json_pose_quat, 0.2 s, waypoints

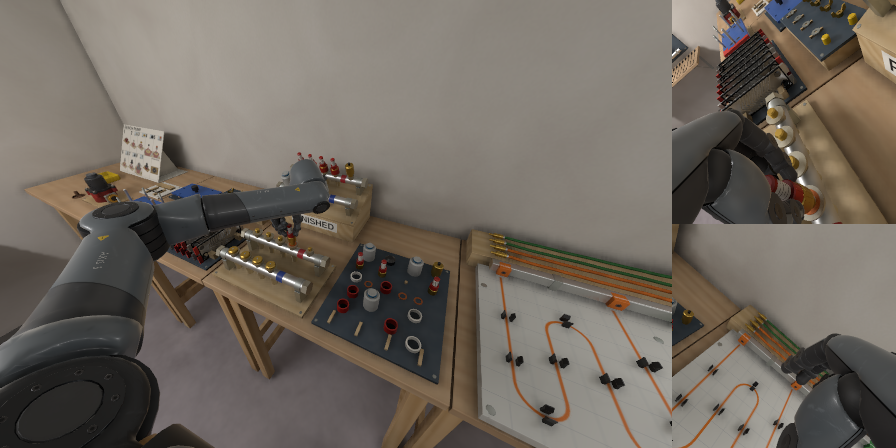R 402 -364 403, -1 0 -100, 100 0 -1, 96, tips 17 -13 122, 29 106 123, 6 107 125, -18 107 121. L 602 378 143, 0 -10 -99, 0 -99 10, 15, tips 17 -31 123, 25 -63 124, 6 -62 124, -14 -43 56. Base. Head 22 36. Camera 132 33 576, 75 30 -58, 37 -93 0
{"right": {"position": [0.402, -0.364, 0.403], "rotation": [0.002, -0.707, -0.707, 0.003], "gripper": 0.096, "thumb": [0.017, -0.013, 0.122], "index": [0.029, 0.106, 0.123], "middle": [0.006, 0.107, 0.125], "ring": [-0.018, 0.107, 0.121]}, "left": {"position": [0.602, 0.378, 0.143], "rotation": [0.051, 0.999, 0.000, -0.002], "gripper": 0.015, "thumb": [0.017, -0.031, 0.123], "index": [0.025, -0.063, 0.124], "middle": [0.006, -0.062, 0.124], "ring": [-0.014, -0.043, 0.056]}, "base": [0.000, 0.000, 0.000], "head": [0.384, 0.621]}

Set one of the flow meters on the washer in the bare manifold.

{"right": {"position": [0.402, -0.364, 0.404], "rotation": [0.000, -0.708, -0.707, 0.000]}, "left": {"position": [0.602, 0.377, 0.132], "rotation": [0.052, 0.999, -0.002, -0.002], "gripper": 0.000, "thumb": [0.019, -0.047, 0.118], "index": [0.024, -0.055, 0.122], "middle": [0.006, -0.054, 0.121], "ring": [-0.013, -0.041, 0.058]}, "base": [0.000, 0.000, -0.001], "head": [0.378, 0.630]}
